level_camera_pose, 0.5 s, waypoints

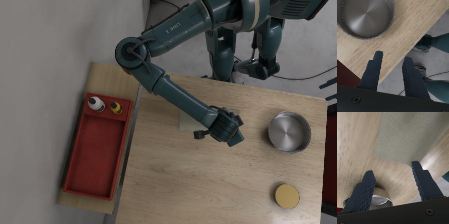R 203 832 110, 32 94 14, -46 3 89, 54. L 491 756 208, -38 91 -15, -35 1 94, 30. Base. Camera 922, -1 98 19, 100 1 0
R551708277532594514454503589054 L623689302462591485465501594030 B500500500

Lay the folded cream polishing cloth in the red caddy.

R555710284511599511415504553054
